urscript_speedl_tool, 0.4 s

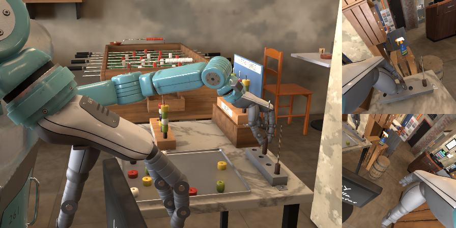R -56 216 318, 0 100 0, 100 0 9, 96, tips 15 -12 123, 21 106 124, 4 106 125. L 250 353 861, 15 93 -34, -92 0 -40, 2, tips 15 -35 124, 16 -57 125, 7 -45 64. Base. Camera 447, 0 31 95, 100 1 0

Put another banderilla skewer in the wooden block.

speedl(in_tool([0.000, 0.000, 0.000, 0.00, 0.00, 0.00]), a=5) # right
rq_move(0) # right
set_thumb([0.000, 0.000, 0.000]) # right
set_index([0.000, 0.000, 0.000]) # right
set_middle([0.000, 0.000, 0.000]) # right
speedl(in_tool([-0.195, 0.053, -0.092, -0.07, 0.00, 0.16]), a=5) # left
rq_move(255) # left
set_thumb([0.000, 0.000, 0.000]) # left
set_index([0.000, 0.000, 0.000]) # left
set_middle([0.000, 0.000, 0.000]) # left
set_base([0.000, 0.000, 0.000])
